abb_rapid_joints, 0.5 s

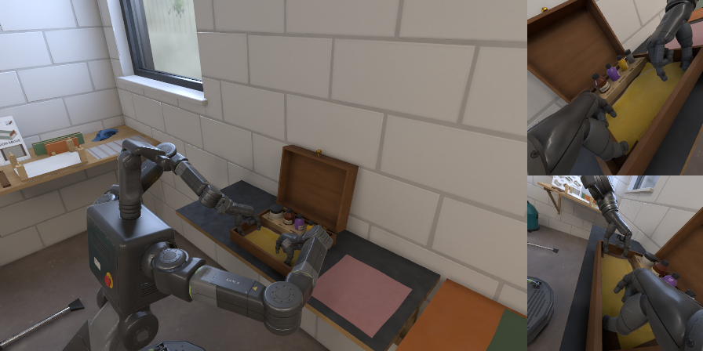R joints 101 71 -91 96 137 -65 -52, 465 -264 35, -17 28 -95, 35 91 21, 31, tips 15 15 124, 15 78 125, 6 44 74, -9 41 66, -21 39 59. L joints 118 21 -107 116 48 -54 92, 488 -72 44, 12 -22 -97, -87 44 -21, 33, tips 15 -13 124, 15 -78 125, 6 -43 74, -10 -41 66, -21 -39 59. Torso joints 161. Base. Camera -222 -926 861, 60 65 -46, 72 -69 -3
T_ROB_R: MoveAbsJ [100.5,71.2,-91.4,96.4,136.6,-64.9,-52.0], vmax, fine, tool0;
T_ROB_R: g_MoveTo 30.6;
T_ROB_R: Set_thumb [15.1,15.2,124.3];
T_ROB_R: Set_index [14.8,78.0,125.1];
T_ROB_R: Set_middle [6.2,43.5,74.0];
T_ROB_R: Set_ring [-9.5,40.5,66.1];
T_ROB_R: Set_little [-20.9,39.4,59.5];
T_ROB_L: MoveAbsJ [118.2,21.1,-107.3,116.4,47.8,-53.7,91.7], vmax, fine, tool0;
T_ROB_L: g_MoveTo 32.5;
T_ROB_L: Set_thumb [14.8,-13.3,124.4];
T_ROB_L: Set_index [15.4,-78.5,125.3];
T_ROB_L: Set_middle [5.7,-43.1,74.5];
T_ROB_L: Set_ring [-10.3,-40.8,65.6];
T_ROB_L: Set_little [-21.1,-39.4,59.2];
Set_torso [160.7];
Set_base [0.0,0.0,0.0];

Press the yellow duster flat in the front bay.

T_ROB_R: MoveAbsJ [100.4,71.4,-91.4,96.5,136.8,-64.8,-52.3], vmax, fine, tool0;
T_ROB_R: g_MoveTo 33.4;
T_ROB_R: Set_thumb [14.2,13.0,125.1];
T_ROB_R: Set_index [14.8,78.1,125.1];
T_ROB_R: Set_middle [6.1,43.0,73.3];
T_ROB_R: Set_little [-21.5,39.5,58.9];
T_ROB_L: MoveAbsJ [120.7,21.6,-110.5,110.2,64.2,-30.7,66.9], vmax, fine, tool0;
T_ROB_L: g_MoveTo 30.8;
T_ROB_L: Set_thumb [14.8,-14.4,124.4];
T_ROB_L: Set_index [15.4,-78.5,125.2];
T_ROB_L: Set_ring [-10.3,-40.6,65.0];
T_ROB_L: Set_little [-21.5,-39.5,58.4];
Set_base [0.0,-0.1,0.0];
